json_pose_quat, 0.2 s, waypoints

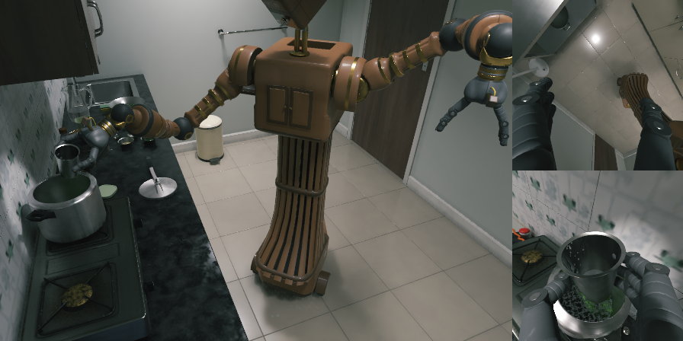R 785 -516 376, 90 -25 -36, -13 -93 33, 53, tips 0 -40 145, 23 31 147, 0 31 147, -23 29 146. L 425 602 537, 0 0 -100, 0 -100 0, 126, tips 0 76 145, 23 -74 147, 0 -74 147, -23 -74 147. Camera 1448 438 983, -76 -34 -55, -41 91 -1
{"right": {"position": [0.785, -0.516, 0.376], "rotation": [0.177, 0.824, 0.035, 0.538], "gripper": 0.053, "thumb": [0.000, -0.040, 0.145], "index": [0.023, 0.031, 0.147], "middle": [0.000, 0.031, 0.147], "ring": [-0.023, 0.029, 0.146]}, "left": {"position": [0.425, 0.602, 0.537], "rotation": [0.000, -1.000, 0.000, 0.000], "gripper": 0.126, "thumb": [0.000, 0.076, 0.145], "index": [0.023, -0.074, 0.147], "middle": [0.000, -0.074, 0.147], "ring": [-0.023, -0.074, 0.147]}}

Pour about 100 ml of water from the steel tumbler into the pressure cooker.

{"right": {"position": [0.786, -0.463, 0.376], "rotation": [0.130, 0.824, 0.017, 0.551], "gripper": 0.038, "thumb": [0.000, -0.021, 0.141], "index": [0.023, 0.021, 0.145], "middle": [0.000, 0.019, 0.144], "ring": [-0.023, 0.019, 0.144]}, "left": {"rotation": [0.000, -1.000, -0.001, 0.001]}}
